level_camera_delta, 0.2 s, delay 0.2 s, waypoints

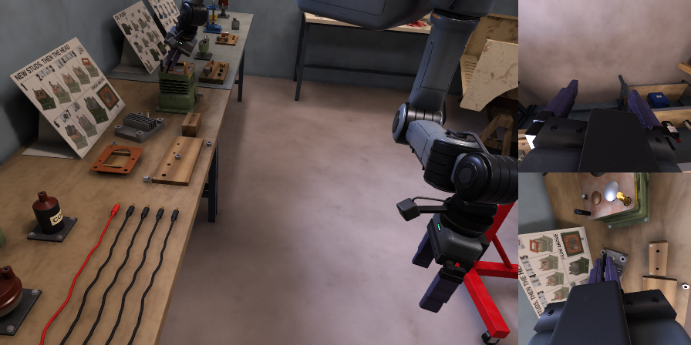R -281 439 1295, -44 86 24, 89 46 -2, 8. L 325 480 408, -11 99 -6, -26 -9 -96, 94. Base. Camera 673, 5 57 82, 100 -8 0

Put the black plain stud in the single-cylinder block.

R504479611521482486492 L500500500 B500500500
